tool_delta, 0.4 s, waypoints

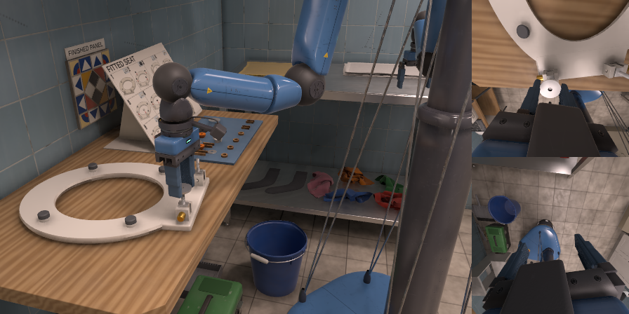R 657 397 1471, 0 100 0, 100 0 -1, 94. L -122 414 748, 0 100 0, 42 0 91, 40. Base. Camera 509, -1 42 91, 100 2 0

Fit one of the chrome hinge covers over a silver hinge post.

R500500500 L500500512500500500491 B500500500
